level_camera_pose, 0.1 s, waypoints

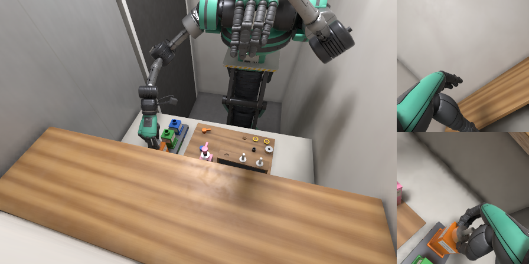R -233 692 496, 0 100 0, -13 0 -99, 27, tips 8 25 124, 24 66 125, 7 69 125, -10 41 57, -22 41 52. L 72 230 394, -14 87 -48, 24 50 83, 96, tips 15 12 123, 21 -106 124, 4 -106 125, -13 -107 122, -28 -104 102. Base. Camera 855, -6 78 62, 100 8 0
R442673374500600500487500401027t500500500i500500500m500500500r500500500l500500500 L518558349486587452524550583096t500500500i500500500m500500500r500500500l500500500 B500500500

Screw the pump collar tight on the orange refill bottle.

R442673374500600500480500402012t512512498i499496499m499492498l500501499 L518558348486587453525549584096
